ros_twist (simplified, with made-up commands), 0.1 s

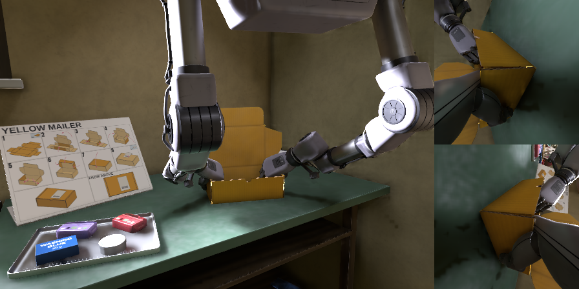R 354 -145 796, 71 -24 -66, 19 97 -15, 7, tips 15 36 124, 21 58 125, 5 58 124, -12 56 121, -30 56 109. L 389 87 792, 71 3 -71, 6 99 11, 3, tips 14 -39 123, 21 -57 124, 5 -57 124, -12 -57 121, -30 -55 109. Base. Camera -532 334 1109, 94 -29 -17, -30 -95 -3

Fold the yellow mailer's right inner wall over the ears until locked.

right_twist: {linear: {x: 0.000, y: 0.000, z: 0.000}, angular: {x: 0.00, y: 0.00, z: 0.00}}
right_gripper: {position: 0.000}
right_thumb: {thumb_x: 0.000, thumb_y: 0.000, thumb_z: 0.000}
right_index: {index_x: 0.000, index_y: 0.000, index_z: 0.000}
right_middle: {middle_x: 0.000, middle_y: 0.000, middle_z: 0.000}
right_ring: {ring_x: 0.000, ring_y: 0.000, ring_z: 0.000}
right_little: {little_x: 0.000, little_y: 0.000, little_z: 0.000}
left_twist: {linear: {x: 0.000, y: 0.000, z: 0.000}, angular: {x: 0.00, y: 0.00, z: 0.00}}
left_gripper: {position: 0.000}
left_thumb: {thumb_x: 0.000, thumb_y: 0.000, thumb_z: 0.000}
left_index: {index_x: 0.000, index_y: 0.000, index_z: 0.000}
left_middle: {middle_x: 0.000, middle_y: 0.000, middle_z: 0.000}
left_ring: {ring_x: 0.000, ring_y: 0.000, ring_z: 0.000}
left_little: {little_x: 0.000, little_y: 0.000, little_z: 0.000}
cmd_vel: {linear: {x: 0.000, y: 0.000}, angular: {z: 0.00}}
